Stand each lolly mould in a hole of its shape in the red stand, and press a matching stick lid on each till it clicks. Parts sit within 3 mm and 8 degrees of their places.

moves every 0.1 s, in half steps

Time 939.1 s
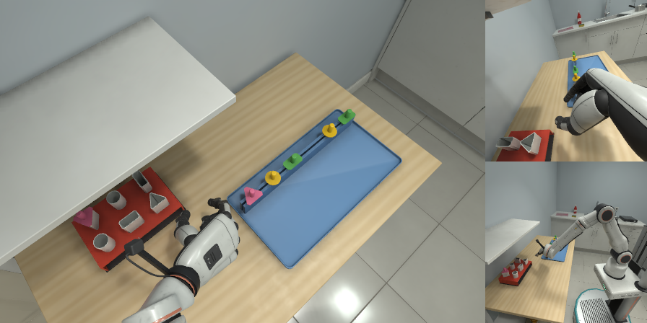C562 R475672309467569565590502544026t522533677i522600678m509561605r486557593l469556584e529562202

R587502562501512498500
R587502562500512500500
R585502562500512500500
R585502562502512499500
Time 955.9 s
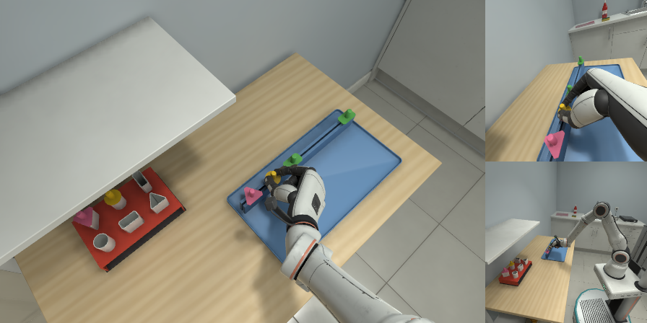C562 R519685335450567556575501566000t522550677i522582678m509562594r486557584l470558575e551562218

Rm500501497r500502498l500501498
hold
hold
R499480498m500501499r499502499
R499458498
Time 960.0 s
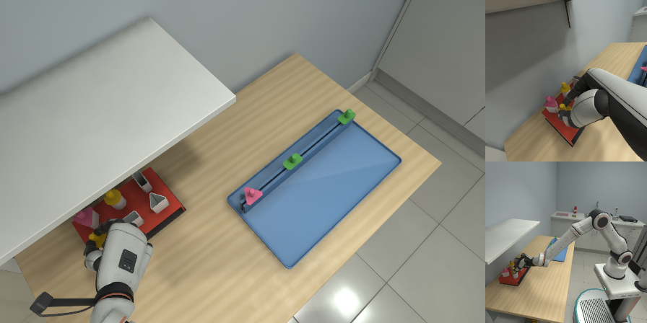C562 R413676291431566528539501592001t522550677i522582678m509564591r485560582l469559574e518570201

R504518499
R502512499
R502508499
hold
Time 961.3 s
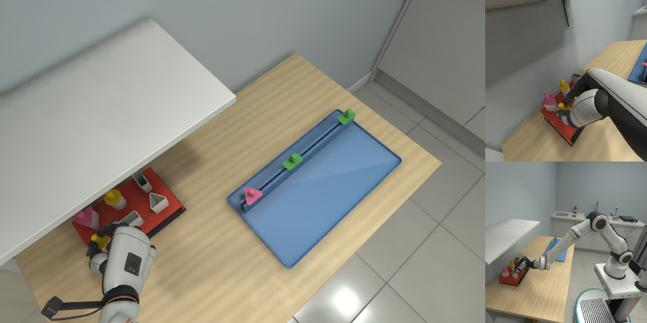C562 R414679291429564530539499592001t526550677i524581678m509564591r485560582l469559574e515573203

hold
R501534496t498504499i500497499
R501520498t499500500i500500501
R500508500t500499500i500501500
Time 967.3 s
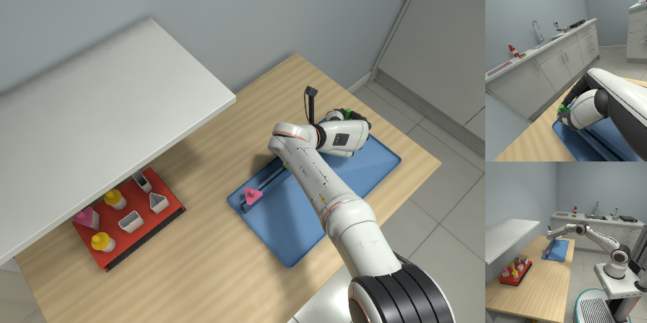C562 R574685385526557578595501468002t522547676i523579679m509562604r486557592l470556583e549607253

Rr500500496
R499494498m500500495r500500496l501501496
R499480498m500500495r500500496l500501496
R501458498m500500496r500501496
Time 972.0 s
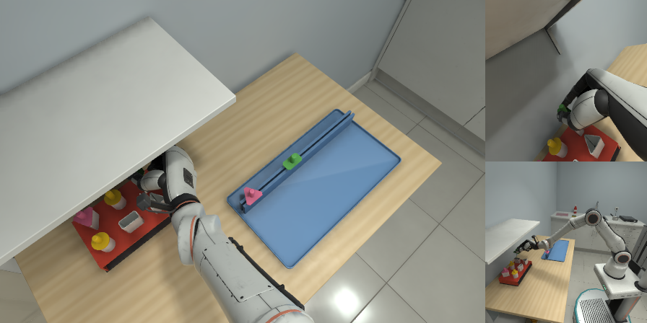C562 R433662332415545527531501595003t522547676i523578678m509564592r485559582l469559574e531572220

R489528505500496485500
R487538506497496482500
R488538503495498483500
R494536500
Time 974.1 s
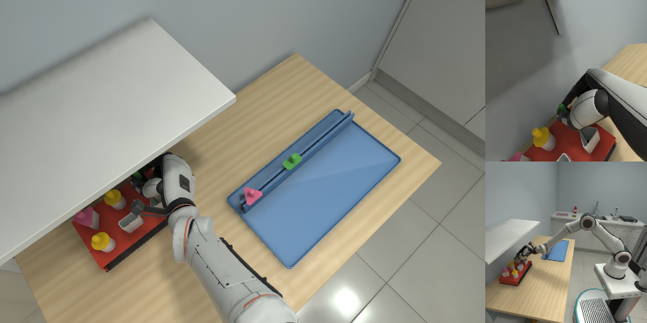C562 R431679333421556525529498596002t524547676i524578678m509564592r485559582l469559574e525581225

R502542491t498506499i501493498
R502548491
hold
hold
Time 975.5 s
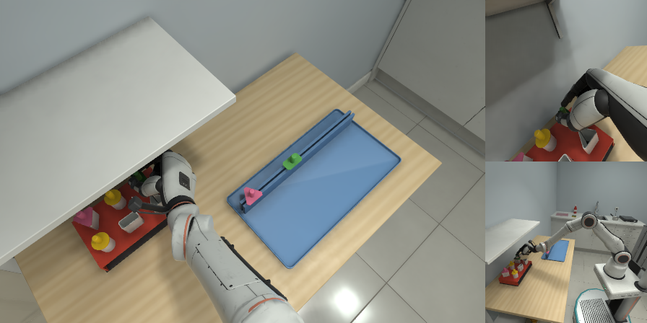C562 R432674333421557524528499596012t524540677i524583678m509563593r486558583l469558575e527578223

R573458495501490504500t498488499i498518500m500497506r501496505l500499503
R592476494502488508500t498492500i498513500m500497507r500499507l500500502
R595490493501488510500t499498500m500498506r500501505l500500502
R600498494501486510500t499502500i499502500r500501505l501500503
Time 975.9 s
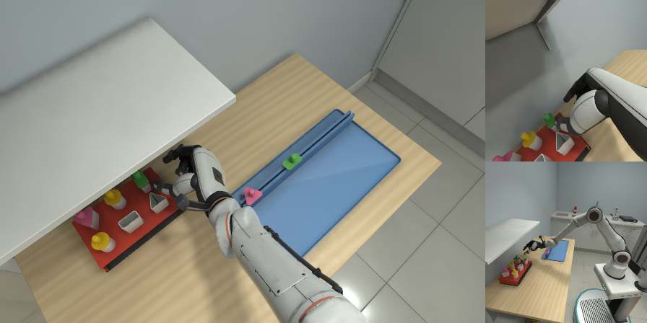C562 R452669331417553519521499598027t522532677i522599678m509560601r486557590l469557579e538570222

R607498496501486512500m500500503
R612498499501484512500m500501503r500500503l500500502
R615498503501484510500l500500502
R611496505500484506500m500501502l500500502
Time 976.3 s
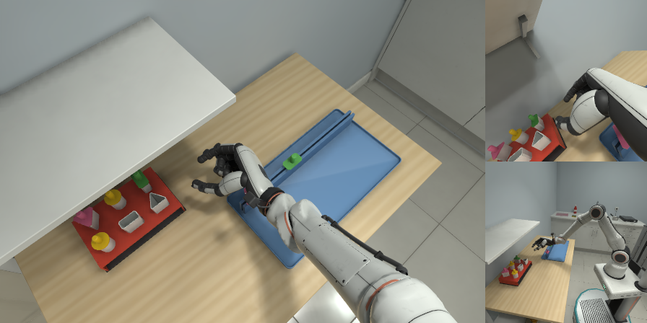C562 R475669331412546510511499599026t522533677i522600678m509561604r486557594l469557582e551567225

R612494509499484502500m500501502l501499502
R612492516498482499500
R612492524498482494500
R610492531499484488500l500499501
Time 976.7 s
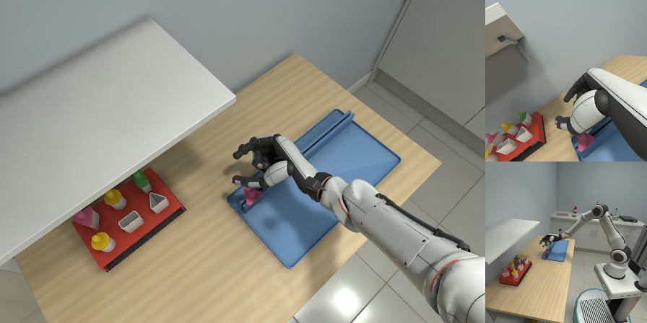C562 R499668335412548499499500600026t522533677i522600678m509561605r486557594l470556584e564568229

R607490536500484484500
R603490539501484479500
R603496543502484477500
R595506545503484479500
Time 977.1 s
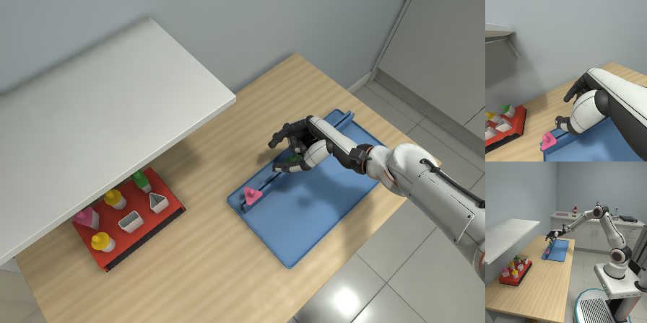C562 R522667343421561490487500599026t522533677i522600678m509561605r486557594l469555585e574571233

R586522541504486482500
R564534531503490487500
R536536517
R512528505501498498500
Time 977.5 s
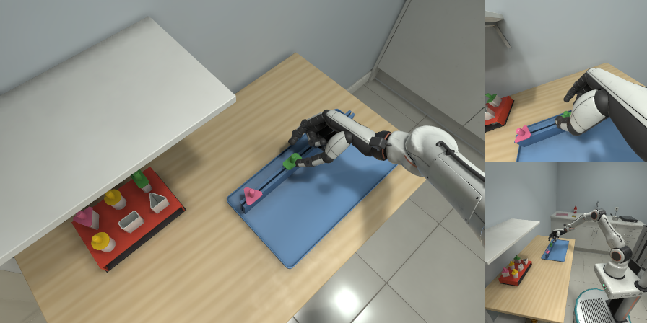C562 R534675349427566485481501598026t522533677i522600678m509561605r486557594l469555585e579579240

hold
hold
hold
hold
hold
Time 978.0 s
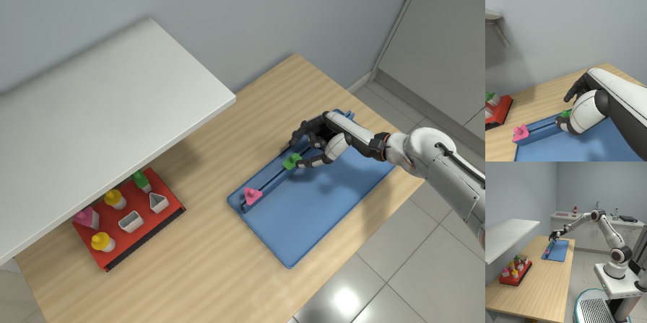C562 R534676349427567485480500598026t522533677i522600678m509561605r486557594l469555585e580580241

hold
R497498497
hold
hold
hold
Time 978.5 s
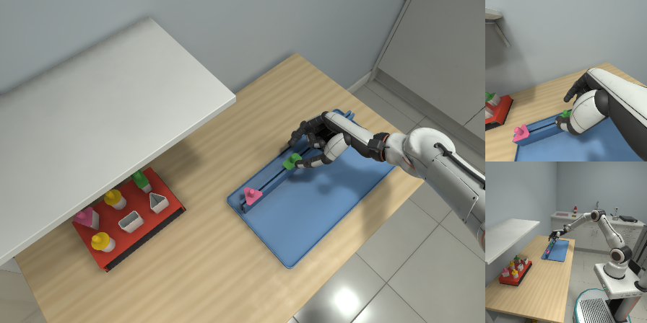C562 R533676349427567485480500598026t522533677i522600678m509561605r486557594l469555585e580580241

R498506499t500505500i500495500
R496514499500498500500
R498522499i500495500
R500524500t500504500i500495500
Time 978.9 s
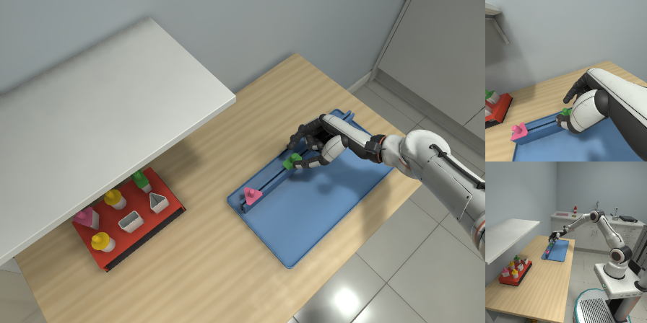C562 R533679349427567484479501598019t522538677i522595678m509561605r486557594l469555585e579582242

R500524500i500495500
R499522498t500504500i500495500
R499518498t499504500i500495500
R499512498t499504500i500495500
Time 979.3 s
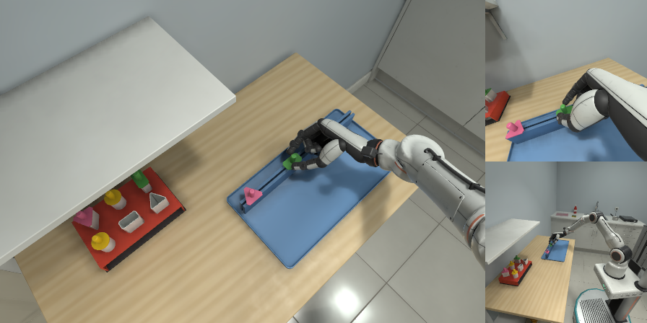C562 R533684350427567484480501598011t521543677i522588678m509562605r486557594l469555585e580584244

Rt499504500i500494500
Rt500504500i500494500
Rt500504500i500494500
Rt500504500i501494500
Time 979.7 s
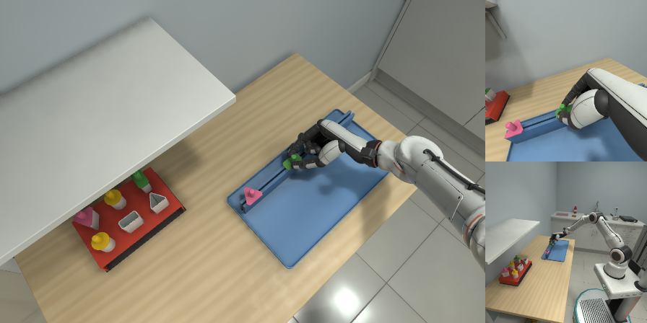C562 R533685349427567484480501598003t521548677i522582679m509562605r486557594l469555585e580585244

Rt500504500
Rt500503499i500496498m500500499r500500499
Rt501506498i501493497m500500496r500500496l501501497
Rm500499495l501501496
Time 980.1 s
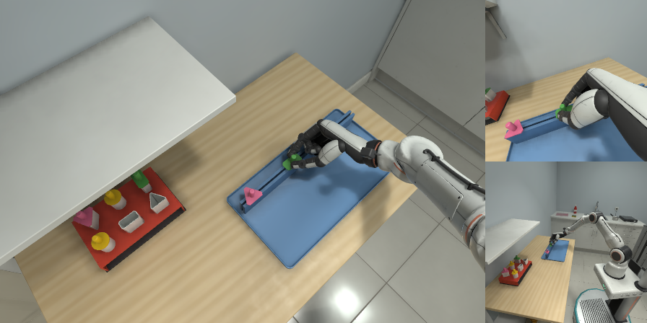C562 R532685349427567484480501598001t522548677i523581678m509562603r486557592l470556583e580585244

R501498498t500507498i501492498m500500495r500500496
Rm500500495r500500496l501501496
Rm500500496r500500496
Rm500500496r500501496l500501497
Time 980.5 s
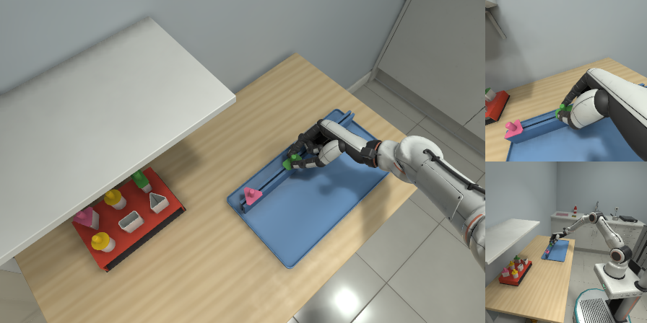C562 R533685350427567484480501598001t522549677i523580679m509562597r486557587l470557578e580585244

R501488498m500500496r500501496l500501497
R501468496
R501438498m500501497r499501497l500501497
R499412498
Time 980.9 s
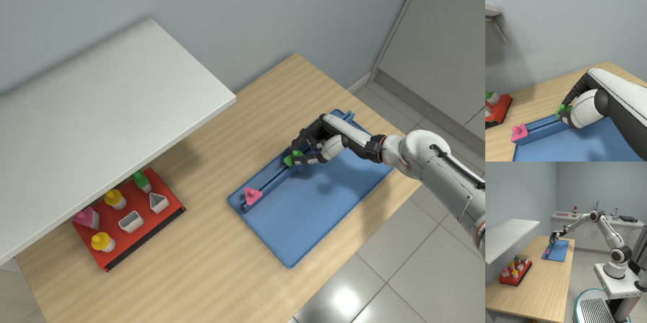C562 R533679349427567485480501598001t521548677i523580679m509562593r486558583l470558575e579582242

R495396495m500501498r499502499
R485392492
R462406481
R432440469
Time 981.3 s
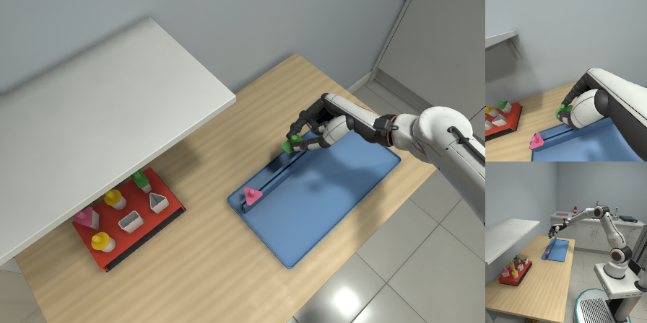C562 R527655347427567485480500598002t521548677i523580678m509563592r485559582l469559574e577571233

R406472459
R397492455
R399502455500498500500
R397506455
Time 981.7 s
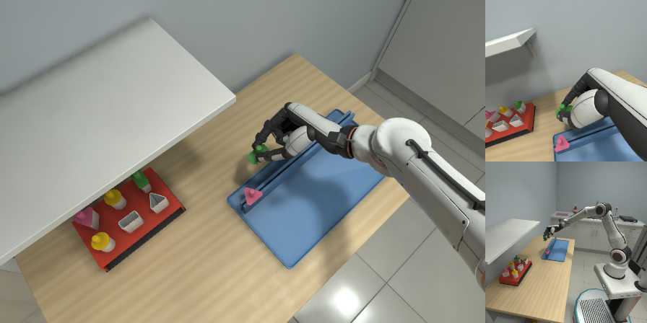C562 R505654338428567484479501598002t521548677i523580678m509563592r485559582l469559574e569565226

R395504456
R396504453
R398504453
R398504453498498501500
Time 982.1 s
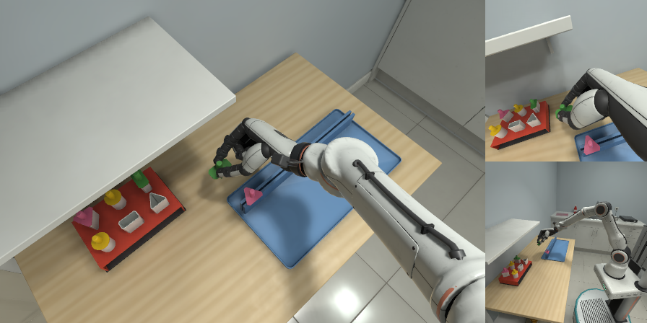C562 R482656329428567484479501598002t521548677i523580678m509563592r485559582l469559574e560562222

R396504453
R399504457500500500500
R399504455
R401504454
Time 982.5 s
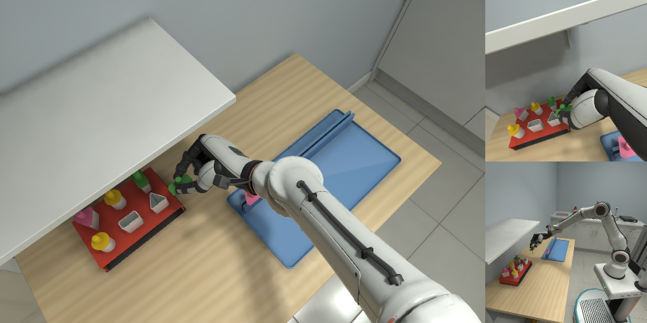C562 R460657319428567483478502598002t521548677i523580678m509563592r485559582l469559574e552562219

R399504455500500500500
R399504455
R403504455
R404504457500500500500
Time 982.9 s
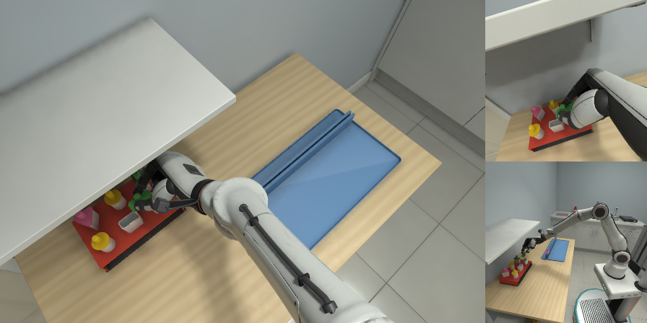C562 R438659310428567482478502597002t521548677i523580678m509563592r485559582l469559574e543563216

R422506465t502507498i501493498r500501499
R448510477
R474508488
R490504494
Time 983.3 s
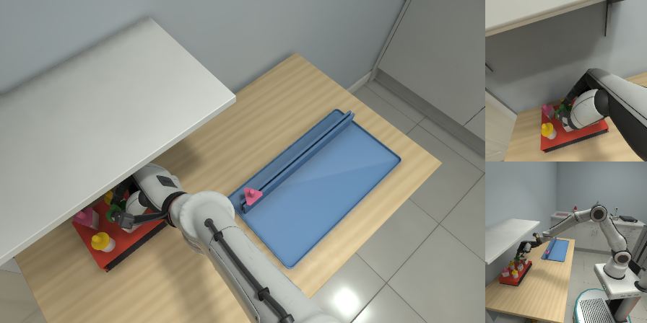C562 R428661306429568482478503597002t522548677i523580679m509563592r486560581l469559574e537565216

hold
hold
hold
hold
R504496499
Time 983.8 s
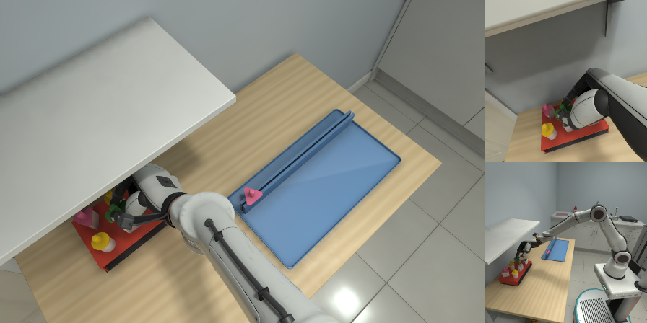C562 R428661306428567482478502597002t522548677i523580679m509563592r486560581l469559574e537565216

R504496501
hold
hold
hold
R501536498
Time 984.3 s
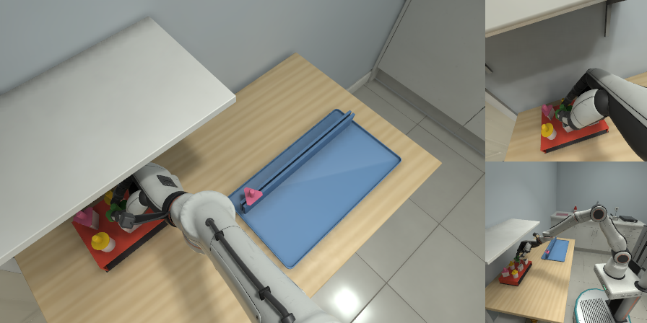C562 R428661306428567482478502597002t522548677i523580679m509563592r486560581l469559574e537565216

R501570498501502498500
R501572498
R502546499
R502528499
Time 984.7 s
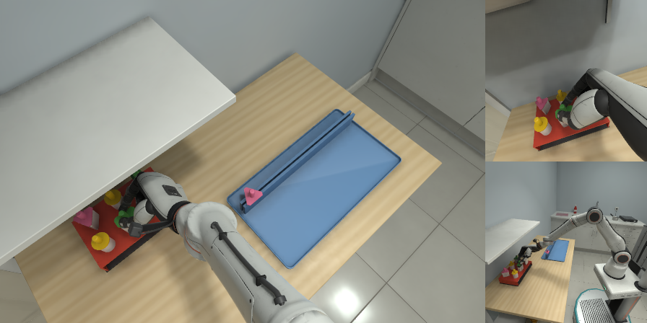C562 R428674306429568483479502598002t522548677i523580679m509563592r486560581l469559574e534570220

R501520498
R501512498
R501508498
hold
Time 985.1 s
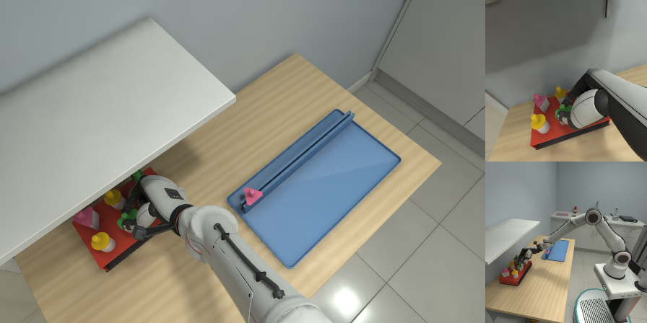C562 R428678306429568483479502598002t522548677i523580679m509563592r486560581l469559574e533572221

hold
R501510498
R501518498
R503528497t498507498i501494498
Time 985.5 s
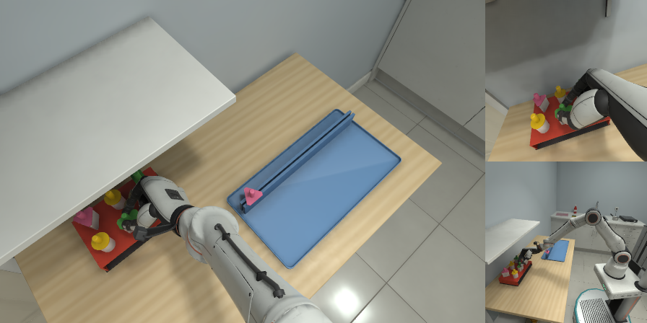C562 R428679306429568483479502598003t523547677i523579678m509563592r486560581l469559574e533572222

R503532497
R503538495
R502542493
R502542493
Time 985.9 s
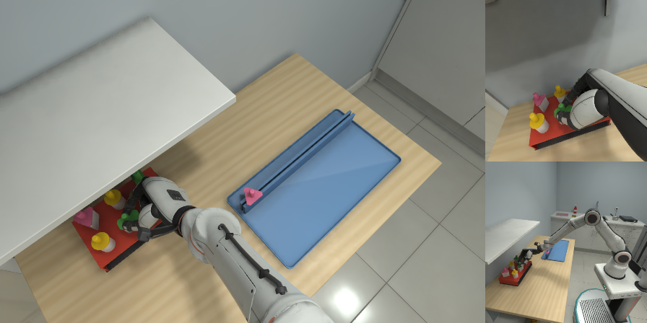C562 R428680306428567483478501598003t524546677i524578678m509563592r486560581l469559574e532573223

hold
hold
R500526494t497507499i499497499m500500501r500500501l501500501
R499512496t497499499i498507500m500500503r500500504l501498503
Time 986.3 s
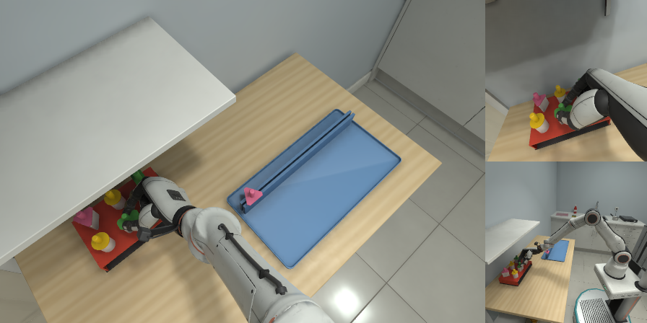C562 R428679306428567483478501598003t524547677i524579678m509563592r486560582l469558574e532573223

R499502498t497490500i498517500m499499510r500498505l501498508
R502492499t498486500i498520500m499499506r500497510l500498505
R508476500t498486500i498520501m500500503r500498508
R519462503i499508500m500500503l500500502
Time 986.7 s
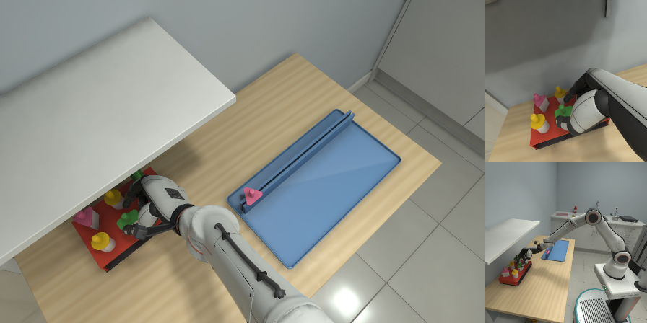C562 R429677306429568483479502598027t521533676i522600678m509562600r486557593l469556580e533571221

R551464511t500499500i500501500r500500502
R579474518m500500503r500500501l501500502
R596482520m500500503l501500502
R603486522501500502500
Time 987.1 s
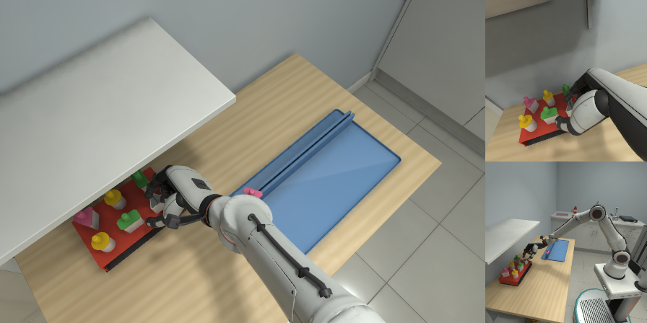C562 R446671310429568484479502598027t521533677i522600678m509562604r486557594l470556583e541566219

R604488524m500500502l500500502
R606490524l500499501
R606490524
R603490522500500500500
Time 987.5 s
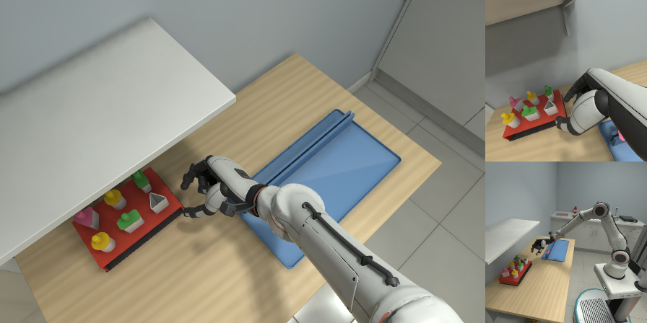C562 R468669315428568484480501598027t521533677i522600678m509562605r486557594l469555584e551563220

R604488524501500502500
R603490522
R603494522
R603500522500500500500
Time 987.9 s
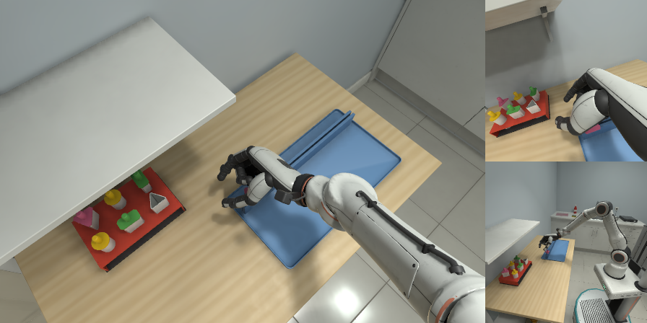C562 R490668320427567485480500598027t521533677i522600678m509562605r486557594l469555584e561561220

R594514520
R581528518
R551536511
R522532504
